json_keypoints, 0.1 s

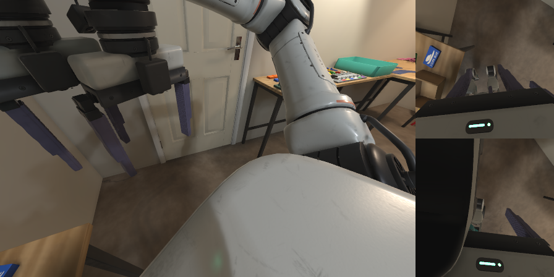R 321 -171 198, 0 0 -100, 0 -100 0, 128. L 398 -92 208, 0 0 -100, 0 -100 0, 76. Base. Head -52 41. Camera 123 -67 393, 46 -60 -65, -79 -61 0
{"right": {"points": [321.4, -171.3, 318.3, 321.2, -97.0, 198.4, 320.9, -245.0, 198.1]}, "left": {"points": [398.5, -92.0, 328.1, 398.0, -140.2, 208.1, 397.9, -43.8, 208.1]}, "base": [0.0, 0.0, 0.000], "head": [-0.913, 0.709]}

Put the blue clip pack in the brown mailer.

{"right": {"points": [320.1, -170.3, 318.4, 320.2, -96.2, 198.5, 320.0, -244.2, 198.3]}, "left": {"points": [396.6, -90.4, 329.1, 396.6, -138.7, 209.2, 396.6, -42.3, 209.1]}, "base": [-1.6, 0.2, 0.011]}
